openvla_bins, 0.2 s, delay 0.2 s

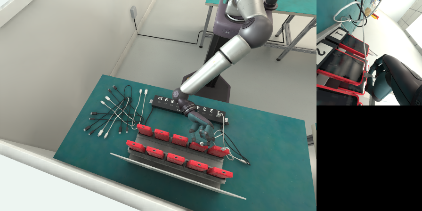R 172 161 573, -20 92 -35, 95 9 -29, 0, tips 16 36 105, 19 56 109, 7 45 63, -10 43 56, -22 42 51. Base. Camera 754, -6 -45 -89

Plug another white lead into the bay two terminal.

128 128 127 128 128 128 1 128 128 128 128 128 128 128 128 128 128 128 128 128 128 128 128 128 128
